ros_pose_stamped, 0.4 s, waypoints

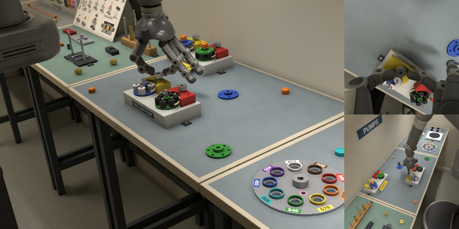R 481 70 82, 0 0 -100, 58 -81 0, 25, tips 0 -26 157, 30 115 165, 0 22 159, -30 113 167. Base. Camera -175 -1113 602, 45 78 -44, 84 -54 -10
pose: {position: {x: 0.4811, y: 0.0699, z: 0.0818}, orientation: {x: 0.952, y: 0.306, z: -0.001, w: 0.001}}
gripper: {position: 0.0253}
thumb: {thumb_x: 0.0000, thumb_y: -0.0262, thumb_z: 0.1574}
index: {index_x: 0.0303, index_y: 0.1148, index_z: 0.1651}
middle: {middle_x: 0.0000, middle_y: 0.0224, middle_z: 0.1594}
ring: {ring_x: -0.0303, ring_y: 0.1127, ring_z: 0.1670}
base: {forward: 0.0000, left: 0.0000, turn_left: 0.000}

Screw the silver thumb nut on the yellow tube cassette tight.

pose: {position: {x: 0.4810, y: 0.0704, z: 0.0813}, orientation: {x: 0.792, y: 0.611, z: 0.001, w: -0.003}}
gripper: {position: 0.0251}
thumb: {thumb_x: 0.0000, thumb_y: -0.0259, thumb_z: 0.1578}
index: {index_x: 0.0303, index_y: 0.1238, index_z: 0.1578}
middle: {middle_x: 0.0000, middle_y: 0.0235, middle_z: 0.1604}
ring: {ring_x: -0.0303, ring_y: 0.1211, ring_z: 0.1605}
